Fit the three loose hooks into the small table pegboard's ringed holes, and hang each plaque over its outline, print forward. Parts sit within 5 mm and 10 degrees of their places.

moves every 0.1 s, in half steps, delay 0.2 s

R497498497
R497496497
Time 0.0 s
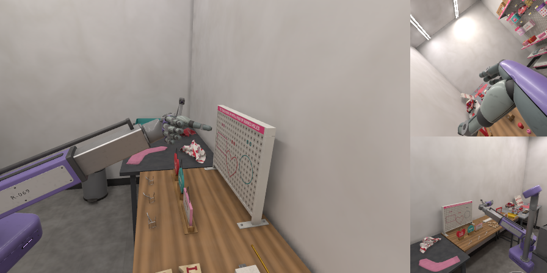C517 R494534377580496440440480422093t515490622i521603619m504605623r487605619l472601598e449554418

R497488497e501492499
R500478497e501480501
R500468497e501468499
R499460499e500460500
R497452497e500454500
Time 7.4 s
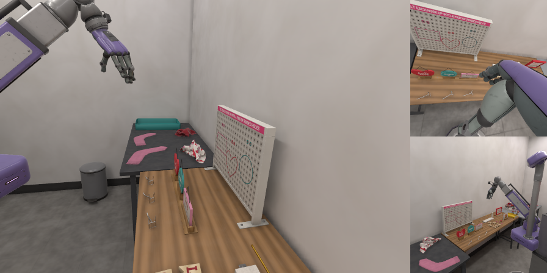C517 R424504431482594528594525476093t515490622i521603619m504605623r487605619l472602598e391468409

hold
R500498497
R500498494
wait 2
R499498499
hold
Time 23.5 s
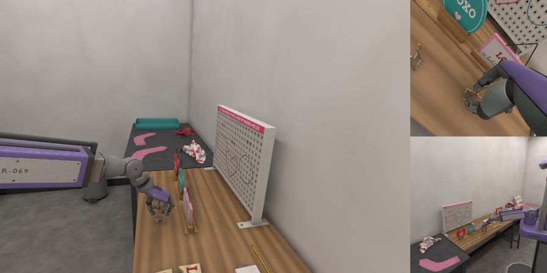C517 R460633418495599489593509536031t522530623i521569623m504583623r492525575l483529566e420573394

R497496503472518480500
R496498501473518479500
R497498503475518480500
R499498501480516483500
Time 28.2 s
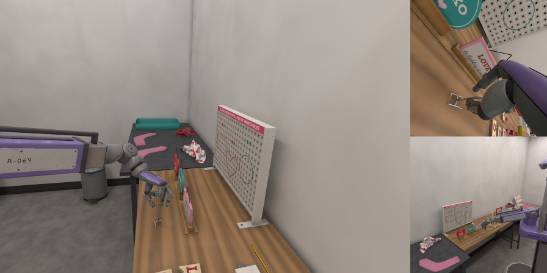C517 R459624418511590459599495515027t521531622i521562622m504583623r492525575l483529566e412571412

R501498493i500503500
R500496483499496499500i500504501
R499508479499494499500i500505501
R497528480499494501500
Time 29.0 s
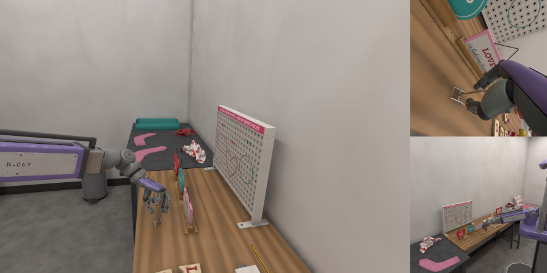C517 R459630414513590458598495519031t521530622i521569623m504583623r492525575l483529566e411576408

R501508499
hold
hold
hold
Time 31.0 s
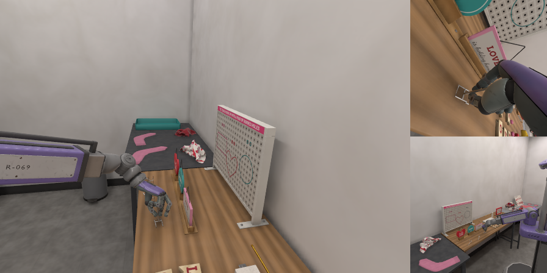C517 R460632414513590458598495519014t522543621i522560622m504583623r492525575l483529566e411578407

hold
hold
R500486500t501504498
R500474500
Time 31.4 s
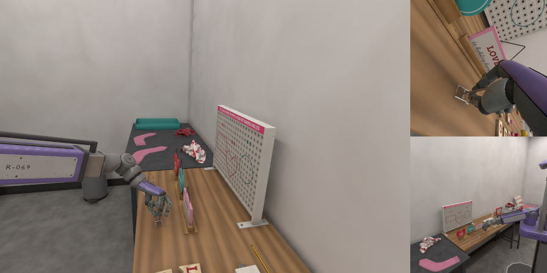C517 R460632414513590458598495519012t522544620i522560622m504583623r492525575l483529566e411578407

R500458497
R500454497
R500466497t499498502
R500486497
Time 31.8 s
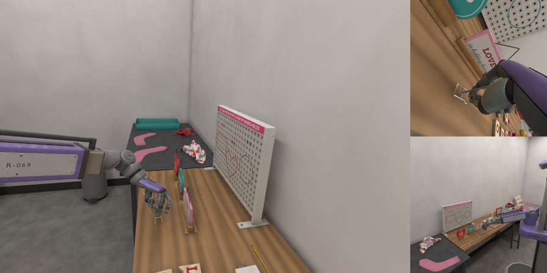C517 R460626414513590459598495519010t523546619i522559621m504583623r492525575l483529566e411572407

hold
Rt499499501
Rt499499500
Rt500496500i499504501
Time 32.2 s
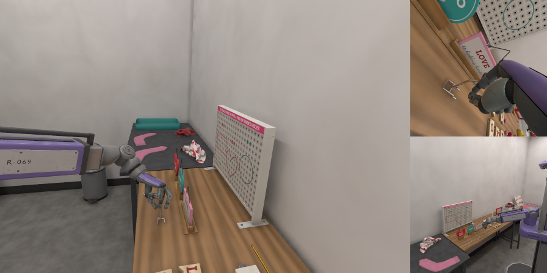C517 R460623414513590459598495519012t522544621i522558621m504583623r492525575l483529566e411571407

hold
Rt500495500
Rt500494501i500503501
Rt500493501
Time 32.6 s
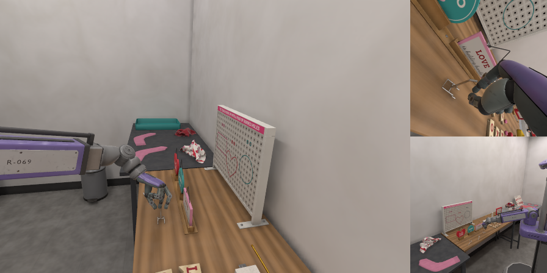C517 R460623414513590458598495519017t522540621i521561622m504583623r492525575l483529566e411571407

Rt500493501i500502500
Ri500502500
hold
Ri500502500
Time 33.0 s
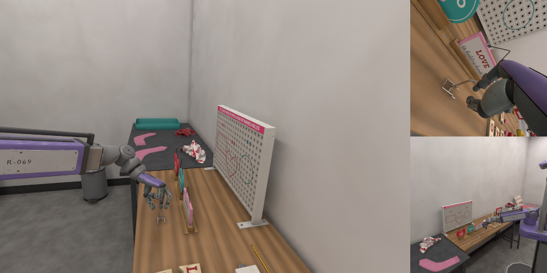C517 R460623414513590458598495519024t522534622i521563623m504583623r492525575l483529566e411571407

Ri500502500
Ri500502500
Ri500503500
hold
R500498500
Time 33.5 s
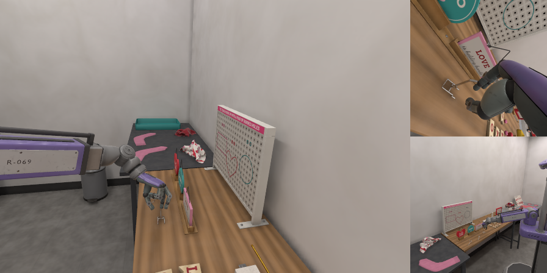C517 R460623414513590458598495519028t522531622i521567623m504583623r492525575l483529566e411571407

R503498503500504500500
R504496507500510500500
R509498511500514500500
R510502516500518500500
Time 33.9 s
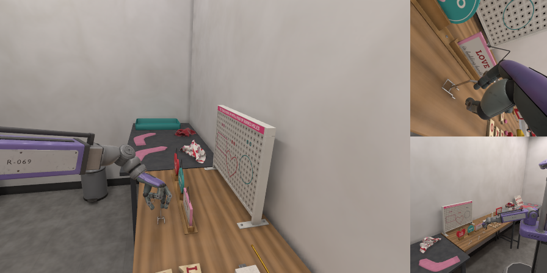C517 R460623414512590458598495517030t522531622i521568623m504583623r492525575l483529566e412571409

R510518516500518500500
R507532513500514500500
R504538507501508501500
R501532501
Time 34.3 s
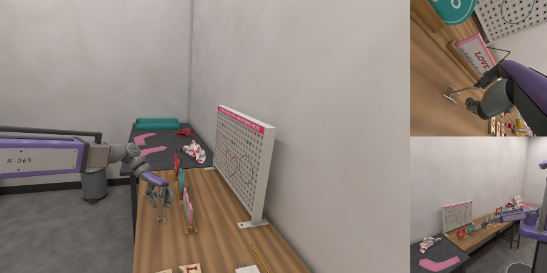C517 R461625417507590457600495505030t522531622i521568623m504583623r492525575l483529566e416574415

R500522497
R500512497
hold
hold
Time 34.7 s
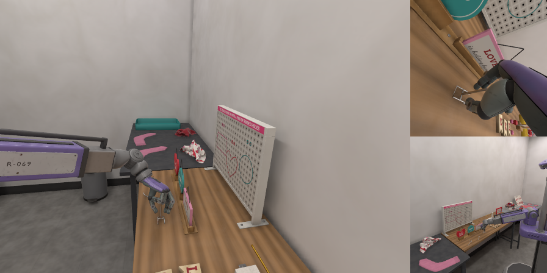C517 R462631418506590457600495503030t522531622i521568623m504583623r492525575l483529566e416578416

hold
R499500501
R499500504
hold
hold
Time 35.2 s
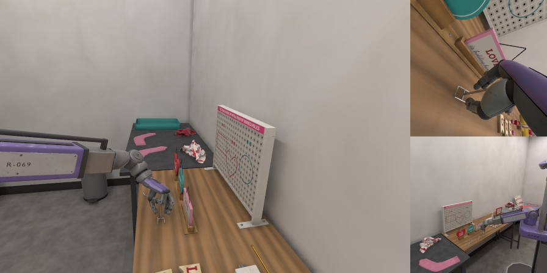C517 R462632419506590457600495503030t522531622i521568623m504583623r492525575l483529566e416579417

hold
Rt499507499i501498500
hold
Rt499507499i501498500
Rt500507499i500498500
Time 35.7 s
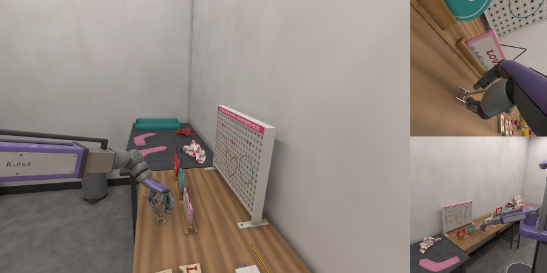C517 R462632419506590457600495503024t521536622i522567623m504583623r492525575l483529566e416579417

Rt501507499i500498500
Rt501505499i500498500
Ri500498500
Ri500498500
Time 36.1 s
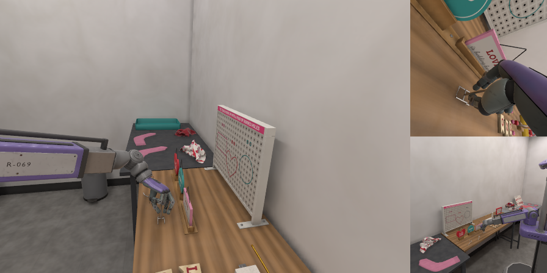C517 R462632419506590457600495503016t522543620i522565623m504583623r492525575l483529566e416579417

Ri500497500
Ri500496499
Ri500495499
Ri500495499
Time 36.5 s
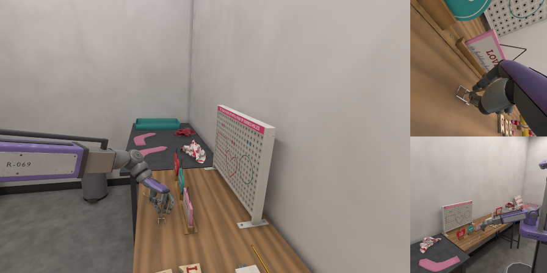C517 R462632419506590457600495503014t522544620i522562623m504583623r492525575l483529566e416579417

Ri499495499
R499494499t501502499
R499482499t501504498
R500466497t501505498i500496499
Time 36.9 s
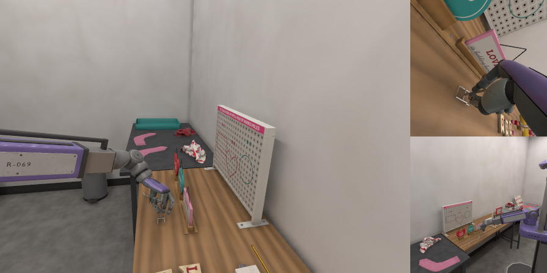C517 R461632419506590457600495503014t522542621i521559622m504583623r492525575l483529566e416578417

R501452499t501506498
R500458497t501507498
R499476499
hold
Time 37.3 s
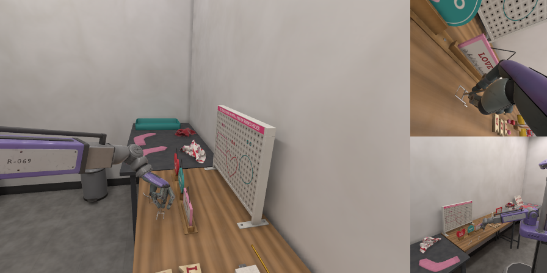C517 R461624419506590458600495503012t523544620i522560622m504583623r492525575l483529566e416572417

R501498499
hold
hold
hold
R500486497500494500500
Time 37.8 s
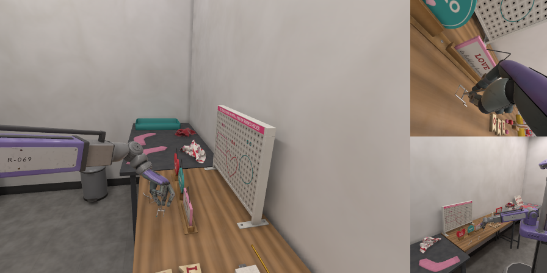C517 R461623419506590457600495503012t523545620i522561622m504583623r492525575l483529566e416571417

R501468499499486501500
R507446499499474501500
R516432499497466500500
R524424496497462500500
R531424497499462501500
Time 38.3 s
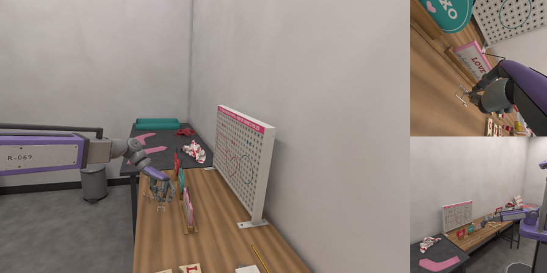C517 R462618419509590457599496513012t523545620i522561622m504583623r492525575l483529566e415566414

R538426499499462501500
R542430503499462499500
R547434504499462499500
R550440507499462499500
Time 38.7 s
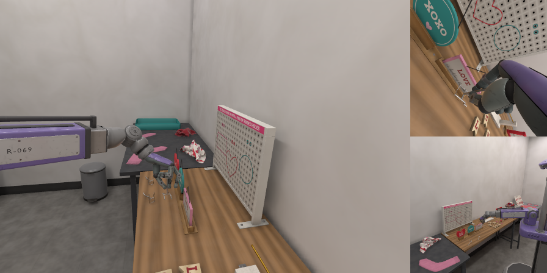C517 R468602419519589460592497539012t523545620i522561622m504583623r492525575l483529566e418554407

R552442510499462499500
R555446513500462497500
R559448514500462497500
R562450517499462496500
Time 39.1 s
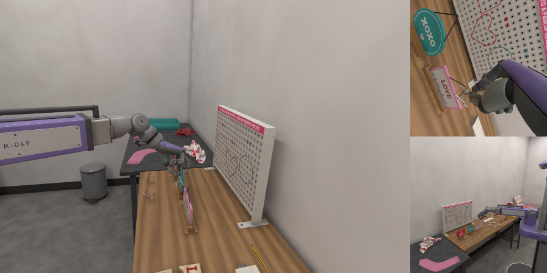C517 R480588422531589466576498564012t523545620i522561622m504583623r492525575l483529566e428542401

R564452518500462494500
R564454521501462496500
R565456520501462496500
R567456521501462493500
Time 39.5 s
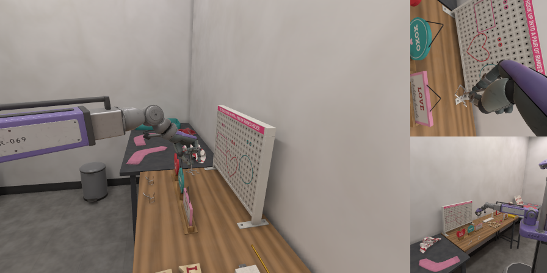C517 R493579426541588475557497582012t523545620i522561622m504583623r492525575l483529566e441535398

R565460520501462493500
R564460521503462494500
R564460521503462494500
R561462521503464492500
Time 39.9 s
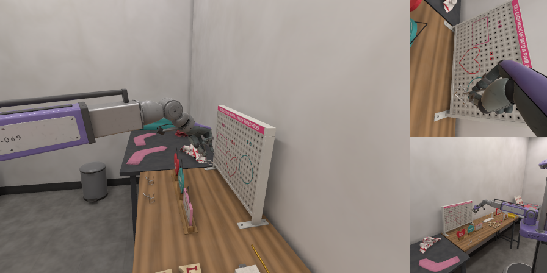C517 R507570431549586488533495594012t523545620i522561622m504583623r492525575l483529566e457529396

R561462518503462492500
R559464517501462493500
R559466517503462494500
R558470515503464494500
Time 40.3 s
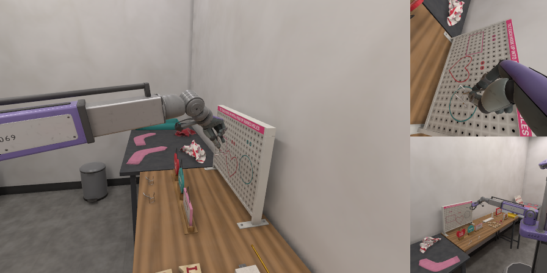C517 R520563436554584503507492600012t523545620i522561622m504583623r492525575l483529566e474523395

R550476513503468494500
R540484508503476494500
R527490504501482496500
R517494503500490497500
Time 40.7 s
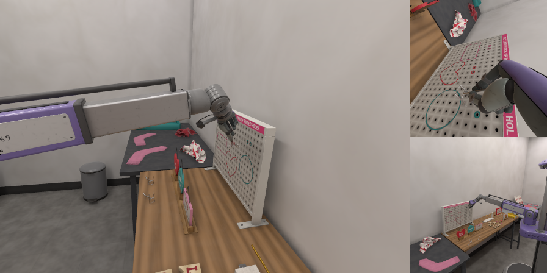C517 R531557440555582517482491598012t523545620i522561622m504583623r492525575l483529566e490520394

hold
R501496499
hold
hold
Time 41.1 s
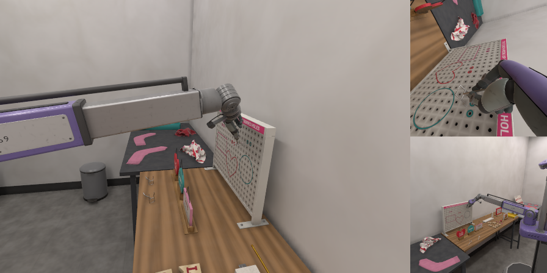C517 R535557441555581521476492597012t523545620i522561622m504583623r492525575l483529566e494520394

hold
hold
hold
R496496499
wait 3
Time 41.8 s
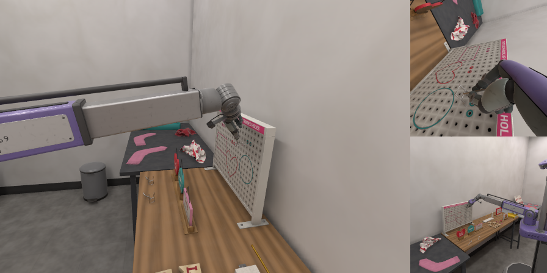C517 R534556441555581521476492597012t523545620i522561622m504583623r492525575l483529566e493520394

R506496511501496499500
R513496524503496497500
R513496524503496497500
R509496517
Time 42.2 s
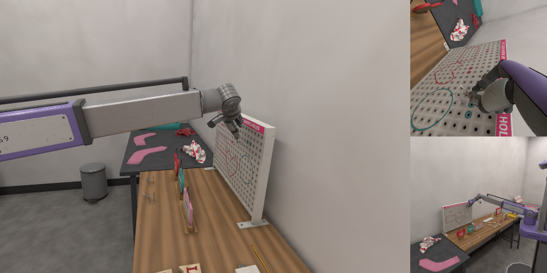C517 R536556444555580522474491596012t523545620i522561622m504583623r492525575l483529566e495520396

R508494508
R507494504
R506494500
hold
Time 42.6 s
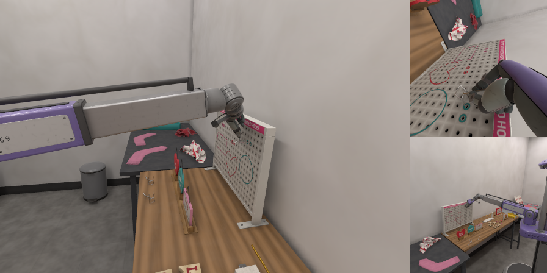C517 R538556446556580523474491596012t523545620i522561622m504583623r492525575l483529566e497520398

hold
R497498497
hold
R501498499501498499500
R506500500503496494500
R506502500506496489500
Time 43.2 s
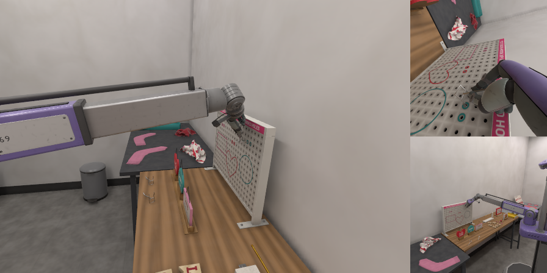C517 R538556446556580523473491596012t523545620i522561622m504583623r492525575l483529566e498519398

R500502497508498480500
R496504496508500472500
R493508496510500467500
R492510497510500465500
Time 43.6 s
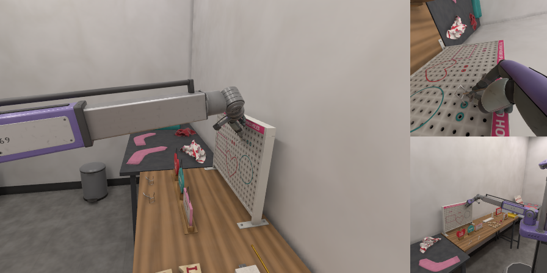C517 R539556447563573528470489595011t523545620i522561622m504583623r492525575l483529566e495524396

R490512496510500465500
R489512494510500467500
R490512496508500475500
R493512496506500483500
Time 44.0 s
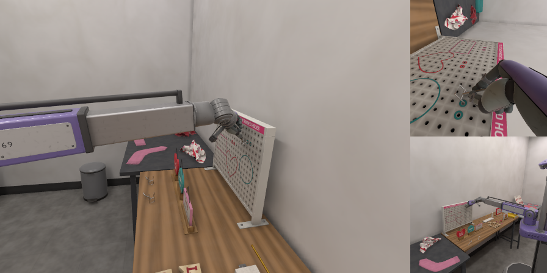C517 R539558447578554532468491594012t523545620i522561622m504583623r492525575l483529566e487533394

R494514497
R496516496
R497516497
R499518499
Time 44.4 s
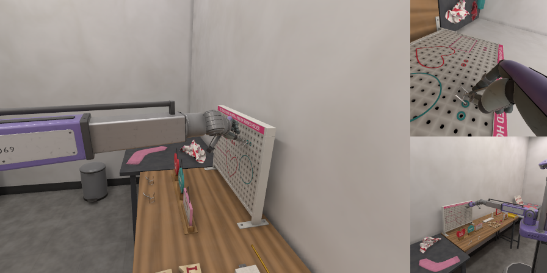C517 R538561446583544533467491594012t523545620i522561622m504583623r492525575l483529566e484538393

R501518499
R503518500
R504516499
R503510500
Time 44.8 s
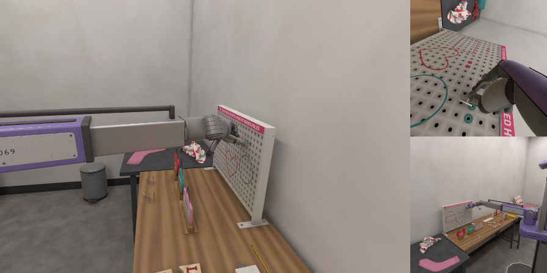C517 R538565446583544533467491594012t523545620i522561622m504583623r492525575l483529566e484542393

hold
hold
R500498497
hold
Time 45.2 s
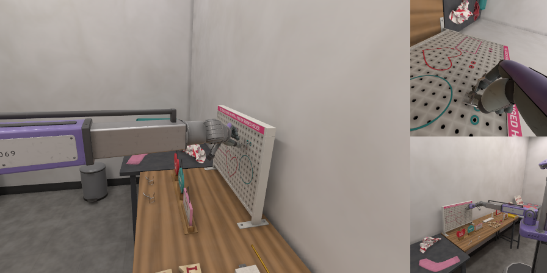C517 R538567446583545533467491594011t523545620i522561622m504583623r492525575l483529566e485543393

hold
hold
hold
R501498499
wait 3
Rt502491502i500502500
Rt504490502i499502500
Rt505490502
Rt500491501i499502500
Rt496494501i500502500
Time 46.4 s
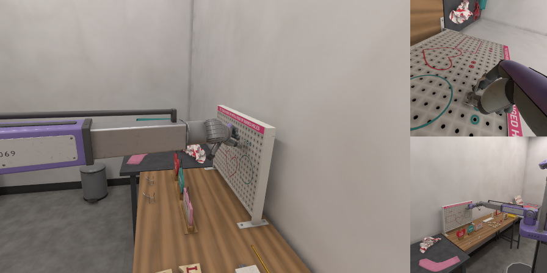C517 R539567446583545533467491594017t525540621i521562622m504583623r492525575l483529566e485543393

Rt495495500i500502500
Rt496497500i500503500
Ri500504501
Rt499500500i500504501
